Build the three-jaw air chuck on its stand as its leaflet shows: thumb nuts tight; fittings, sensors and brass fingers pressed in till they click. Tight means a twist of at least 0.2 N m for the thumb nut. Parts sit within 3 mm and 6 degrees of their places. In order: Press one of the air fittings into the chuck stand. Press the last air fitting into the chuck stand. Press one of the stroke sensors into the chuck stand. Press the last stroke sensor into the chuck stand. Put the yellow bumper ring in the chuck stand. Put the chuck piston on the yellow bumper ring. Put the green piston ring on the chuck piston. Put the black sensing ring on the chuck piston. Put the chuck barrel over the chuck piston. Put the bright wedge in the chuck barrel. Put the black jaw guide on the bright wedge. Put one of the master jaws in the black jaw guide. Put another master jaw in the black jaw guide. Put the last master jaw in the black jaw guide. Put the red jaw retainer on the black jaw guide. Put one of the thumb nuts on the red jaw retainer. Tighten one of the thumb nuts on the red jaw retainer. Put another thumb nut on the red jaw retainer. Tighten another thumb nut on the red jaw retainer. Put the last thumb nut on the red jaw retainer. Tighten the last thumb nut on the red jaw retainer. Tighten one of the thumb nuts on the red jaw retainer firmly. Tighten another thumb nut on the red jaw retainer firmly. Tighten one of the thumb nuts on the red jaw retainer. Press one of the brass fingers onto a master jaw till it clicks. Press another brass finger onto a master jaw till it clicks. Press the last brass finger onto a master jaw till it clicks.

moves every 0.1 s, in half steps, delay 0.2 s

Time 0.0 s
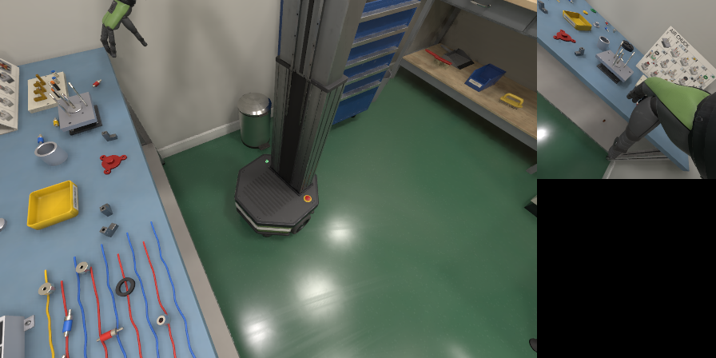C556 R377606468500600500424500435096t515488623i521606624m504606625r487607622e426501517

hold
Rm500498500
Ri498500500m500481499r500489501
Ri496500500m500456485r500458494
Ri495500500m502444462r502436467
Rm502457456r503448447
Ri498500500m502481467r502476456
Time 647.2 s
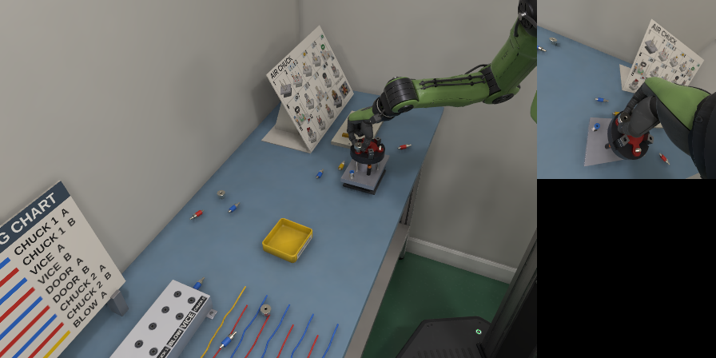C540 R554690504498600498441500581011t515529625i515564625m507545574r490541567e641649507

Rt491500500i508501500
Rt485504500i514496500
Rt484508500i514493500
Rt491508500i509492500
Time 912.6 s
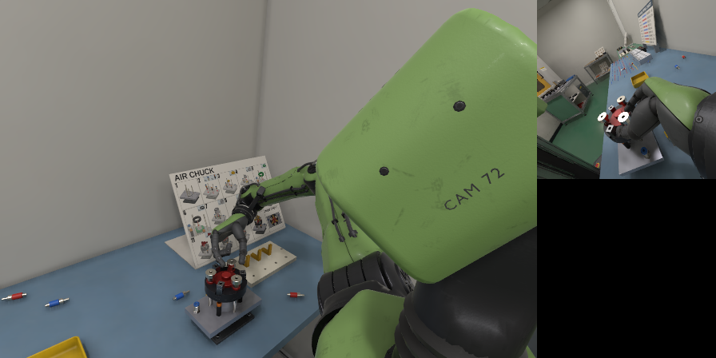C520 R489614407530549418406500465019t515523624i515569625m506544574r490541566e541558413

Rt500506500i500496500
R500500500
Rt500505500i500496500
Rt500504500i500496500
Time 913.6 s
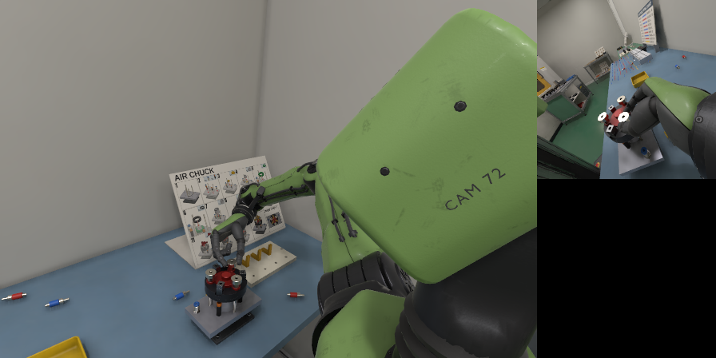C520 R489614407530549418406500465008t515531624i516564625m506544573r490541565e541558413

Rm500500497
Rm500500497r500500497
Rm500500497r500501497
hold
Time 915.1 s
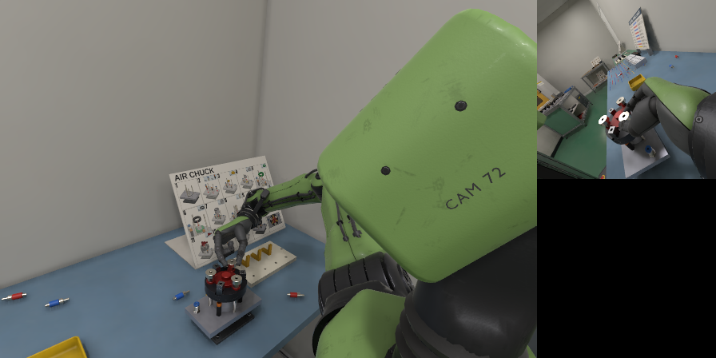C520 R489614407520537410402500478006t514533623i515565625m507544563r490543556e548564414

R499504497483514498500
hold
R495502496i509455474
hold
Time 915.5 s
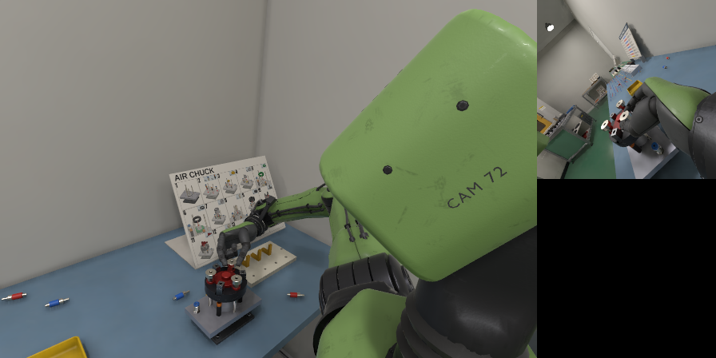C520 R490614407512526404401500487006t513535623i515567625m507545562r490543556e553571413

R495502496498502499500t506529487i507464484
R497502496492508498500t502510497i502487497
R498504499483512498500t500499500i500501500
R500506500480514499500t500499500i500503500
R499506502482512500500t500498500i499504500
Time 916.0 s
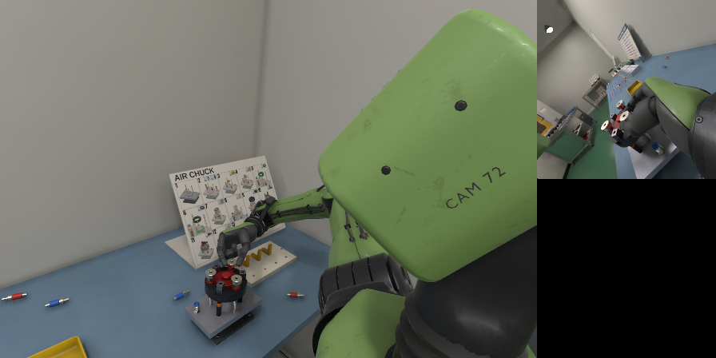C520 R490614407511523403401500489007t513533623i515566626m507545562r490544555e554572413

R498504504487510500500t500497500i500504500
R498502504491506500500t501492500i500504500m500499505r500498504
Rt501491500i500501499m500498507r500497506
Rt502493501i500499500m500499509r500498507
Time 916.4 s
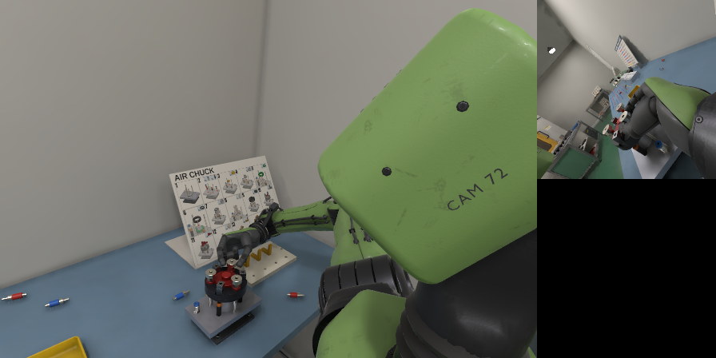C520 R489615407503511401400500497013t513530624i515570626m507545562r490544555e557580411

Rt501498501r500499506
Ri500499500m500500505r500499505
hold
Rt500501500
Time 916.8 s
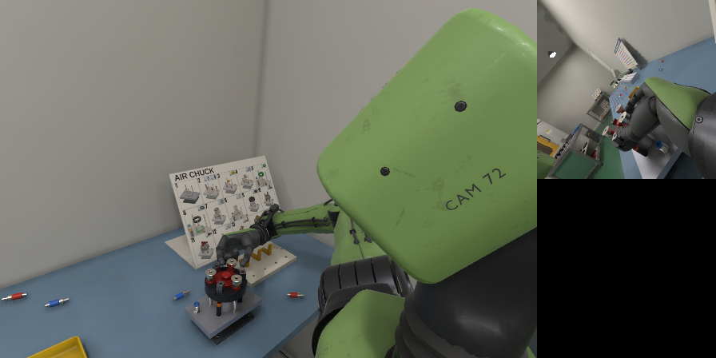C520 R489615408502509400400500498021t515521624i515571626m507543571r490541563e558581411

R500488500500496500500
R498468499500490500500
R499454497506484501500
R504456495513478502500
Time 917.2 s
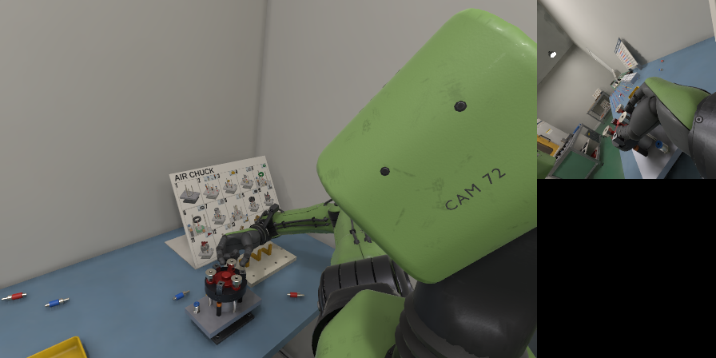C520 R489614408503509400400500497020t515522625i515571625m507543574r490540566e558580411

R507462495518476504500
R507468495522474506500
R508470493522472506500
R504472491519472507500
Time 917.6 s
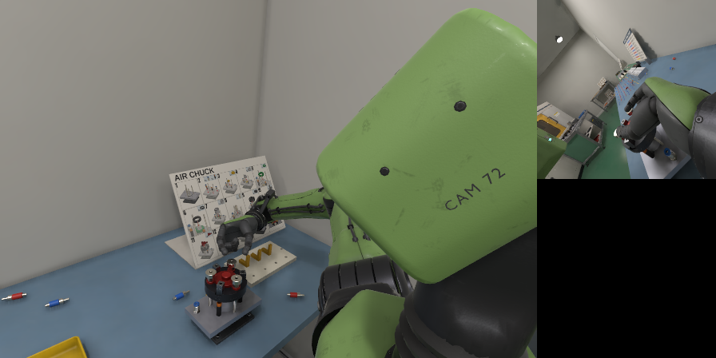C520 R490605407516518403401499483020t515523625i515571625m507543574r490540566e553571413

R503474490519470507500
R501476489517470506500
R498476490515470505500
R496478489512472503500
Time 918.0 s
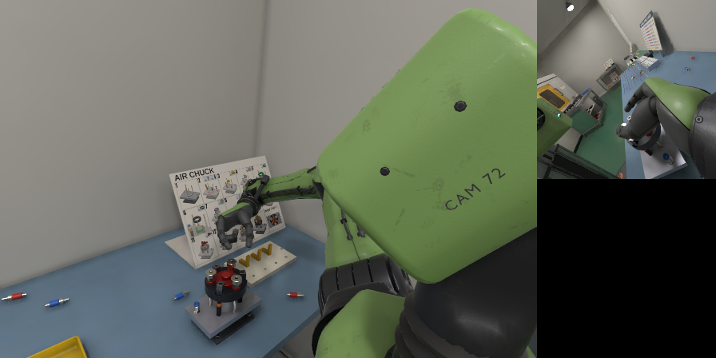C520 R492600406534533412407498463020t515523625i515571625m507543574r490540566e545559413

R496482489509476504500
R496486489507478503500
R495488491505482503500
R496490494504486502500
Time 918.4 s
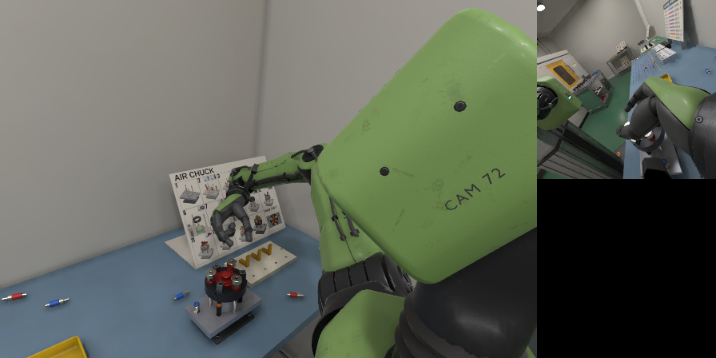C520 R492596404550542424417499445020t515523625i515571625m507543574r490540566e536550412

R497494496502490501500
R499496497
hold
hold
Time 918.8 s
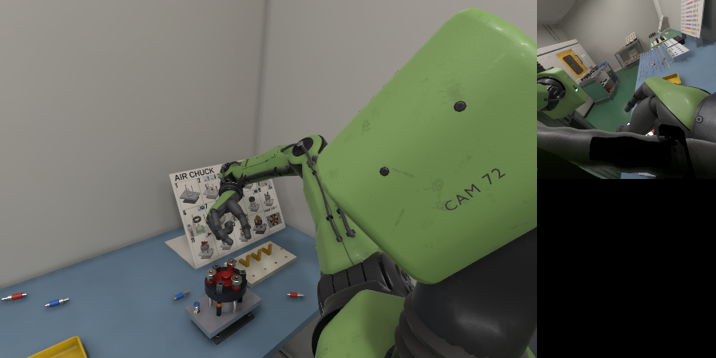C520 R492594403557545431423500436020t515523625i515571625m507543574r490540566e530546411

hold
B500500505
B500500519
R498500499 B500500536
B500500544
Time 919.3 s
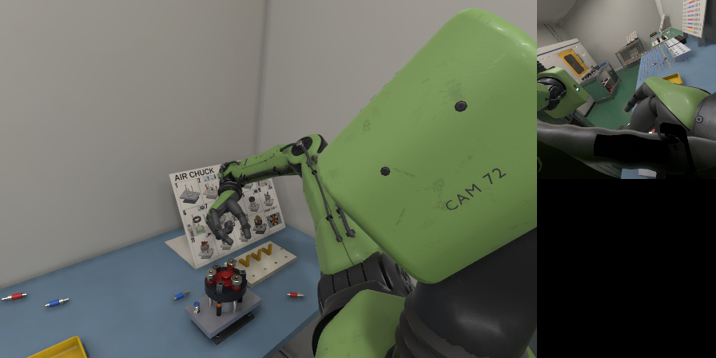C520 R491594403558544432424500435020t515523625i515571625m507543574r490540566e527546410

B500500539
B500500523
hold
R504500502
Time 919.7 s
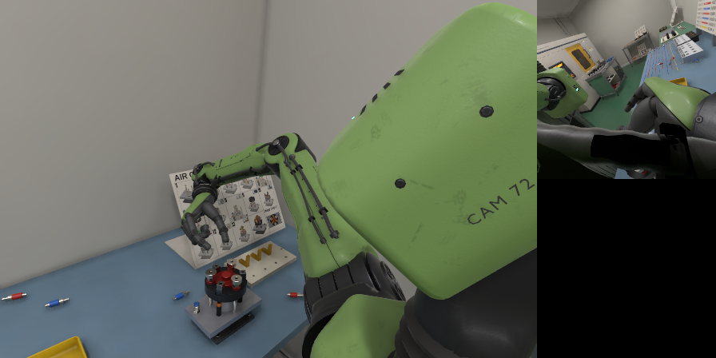C520 R477594396566544439432500427020t515523625i515571625m507543574r490540566e514546408

hold
hold
hold
R500502500
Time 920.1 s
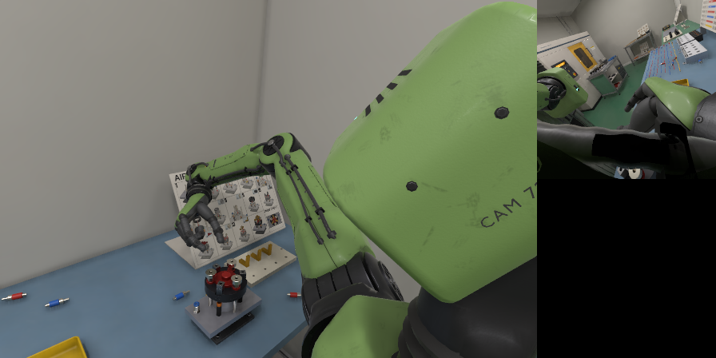C520 R477594396566544439432500426020t515523625i515571625m507543574r490540566e514546408

R500512500e500514500
R500530500e500530500
R500544500e500542500
R500548500e498544499
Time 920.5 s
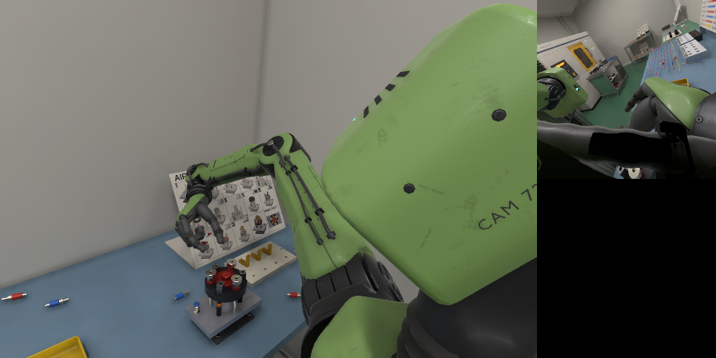C520 R477596396566545439432500427020t515523625i515571625m507543574r490540566e514549408

R498544499e500544500
R498532499e503538499
R498516499
hold
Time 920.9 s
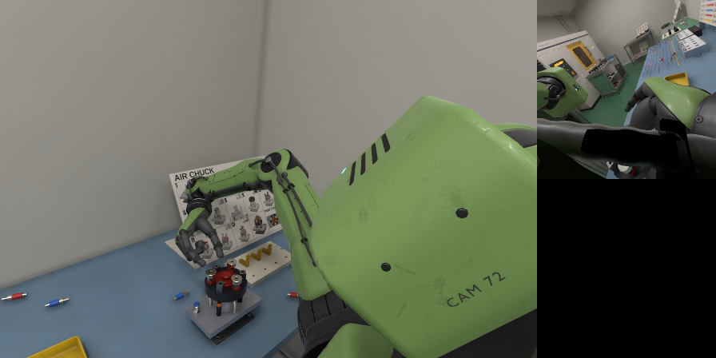C520 R477606396566545439432500427020t515523625i515571625m507543574r490540566e514558408

hold
R501500498
hold
hold
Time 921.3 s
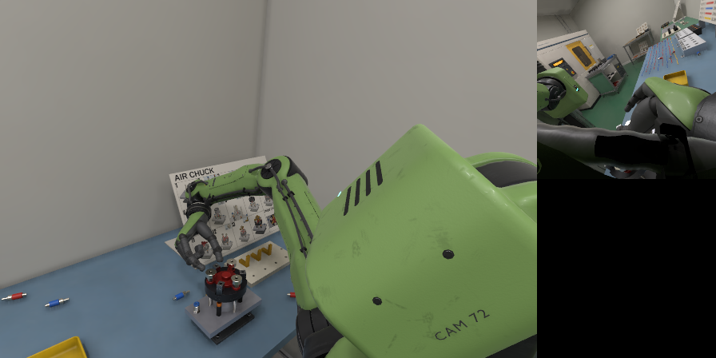C520 R477607396566545439432500427020t515523625i515571625m507543574r490540566e514559408

R500500500
R502500501500498500500
hold
hold
hold
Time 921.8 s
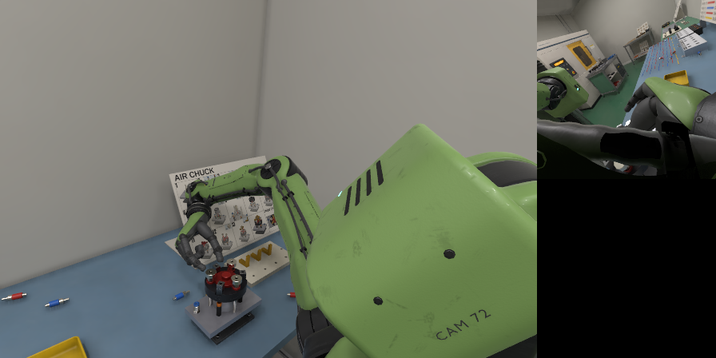C520 R477607396566544440433500426020t515523625i515571625m507543574r490540566e514559408

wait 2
R499516502500506500500
R499530502502512501500
R501534503500514500500
R501528503500512500500
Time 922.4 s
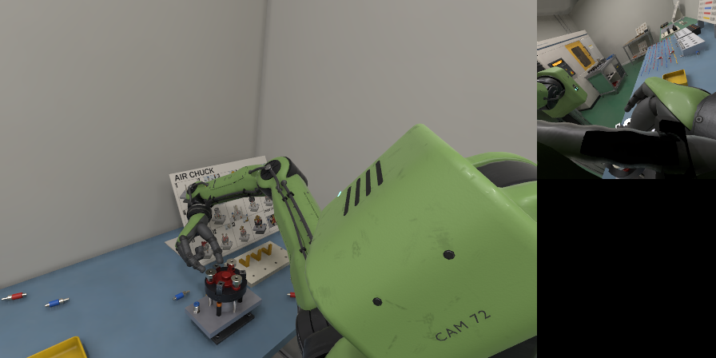C520 R477610396564545437430500429020t515523625i515571625m507543574r490540566e515561408

R500516500
hold
hold
hold
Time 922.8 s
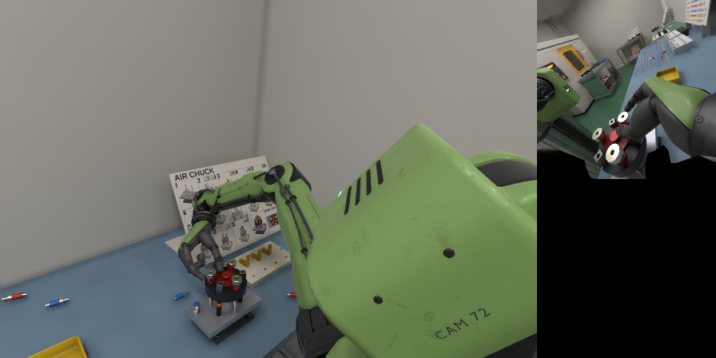C520 R477614396560544434426500433020t515523625i515571625m507543574r490540566e517563409

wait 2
R499498497t500505500i500496500
Rt500506500i500495500
Ri500495500
Rt500505500i500495500
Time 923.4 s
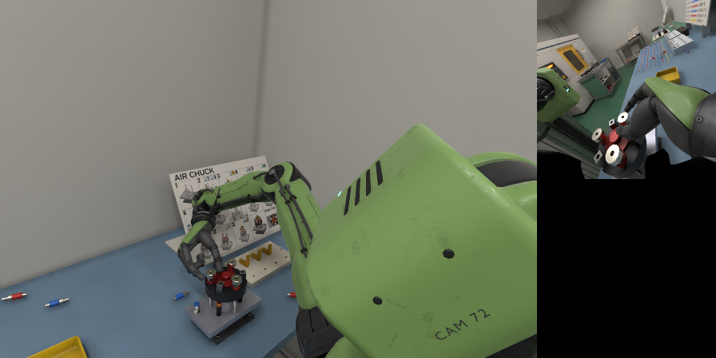C520 R477614396560545434426500433015t515526625i515568625m507543574r490540566e517563409

Rt500505500i500495500
Rt500500499i500495500
Rt501509497i502491497
Rt503526490i505475490m500500498r500501498
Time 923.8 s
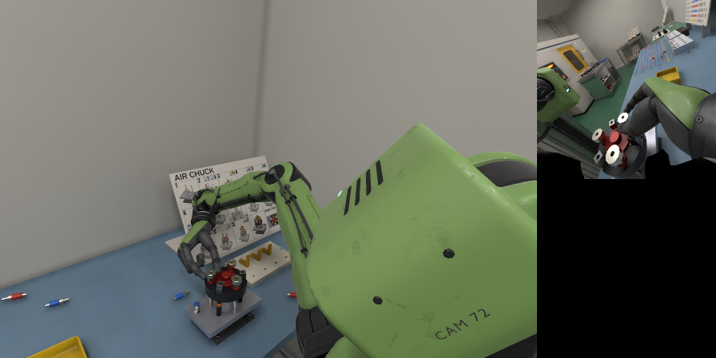C520 R477614396560545434426500433011t515528625i515565626m507543574r490540566e517563409

Rt505541481i508463480m500500497r500500497
Rt506543478i507460477
Ri506460476m500500497r500500497
Rm500500497r500500497
Rm500500497
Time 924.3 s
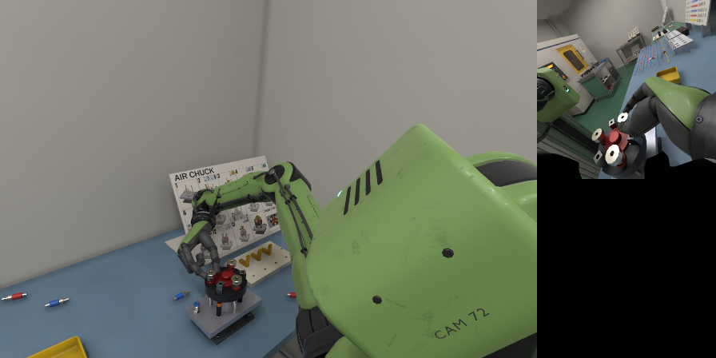C520 R477614396560545434426500433007t515531624i516563625m507543571r490540563e517563409

Rm500500497r500501497
hold
Rm500500497r500501497
hold
hold
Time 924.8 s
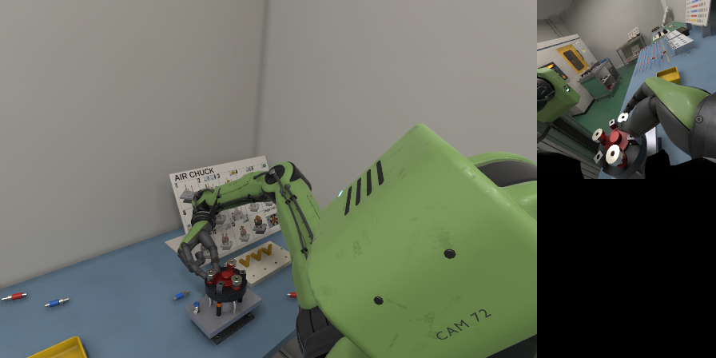C520 R477614396560545434426500433007t515531624i515563625m507543566r490541558e517563409

R503500499497508496500m500501498r500501498
R504502500492516494500
R504502500488522492500
R504504500486524491500
R504504497485522489500
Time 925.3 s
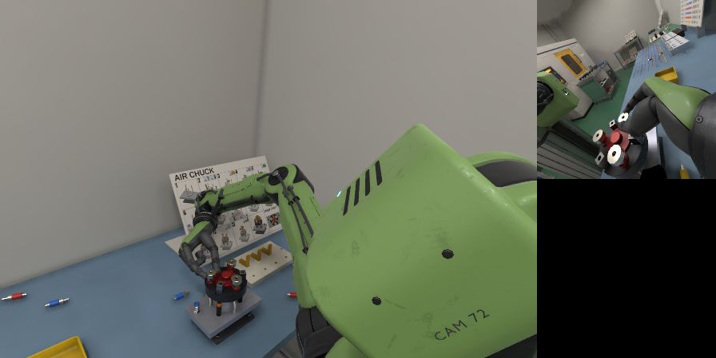C520 R477614396556540428421500438007t514532624i515564625m507544564r490542556e522566411

R502504496485520490500
R500504496488514492500
R500502496495506497500
Ri509457475m500501499r500501500
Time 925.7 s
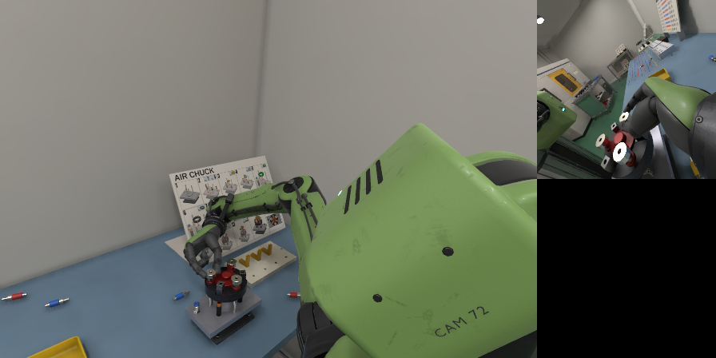C520 R478614396547529417413500451007t513533623i515565625m507544563r490542556e529573412

hold
R498502495500502500500t506530487i506466484
R499502497495508497500t502511497i502487497m500499500
R499504497489512495500t500499500i500501500m500499501r500499500
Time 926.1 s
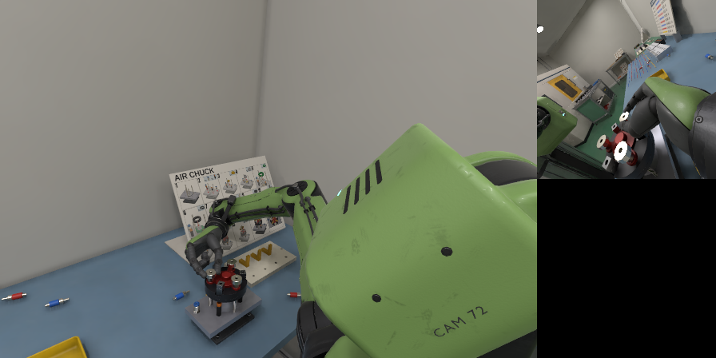C520 R478614396547528416413500451007t513533623i515565625m507545563r490543556e530573412

R500504500487514494500t500498500i500502500
R499504502489512495500t500498500i500503500
R496502503491508496500t500497500i500504500
R499500502495506497500t501492500i500506500m500499505r500499504
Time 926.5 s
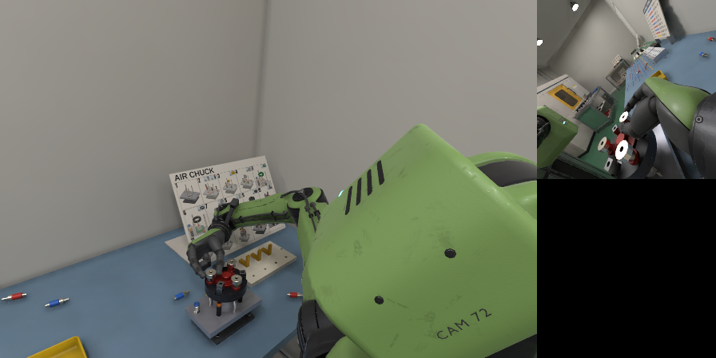C520 R478614396541520411409500458011t513530624i516567626m507544563r490542556e533578413

R499500502t501492500i499503499m500500506r500498506
Ri499500500m499500506r500497507
Rt501499501m499500506r500499506
Ri500499500r500500504
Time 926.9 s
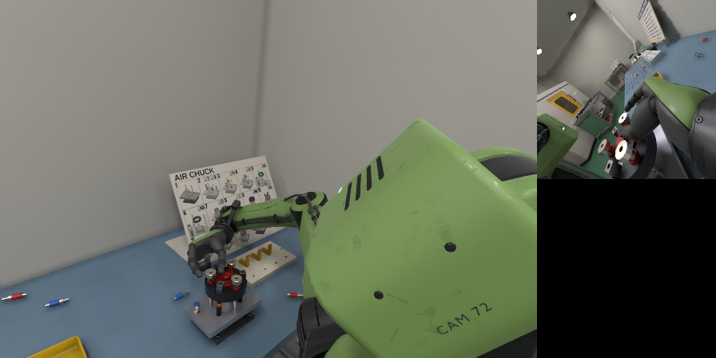C520 R477614396538516409408500462021t514522624i515572625m507544568r490541560e535580413

Rm500500502r500501503
R500496500t500501500m500500502
R500488500e500494500
R498480499e500484500
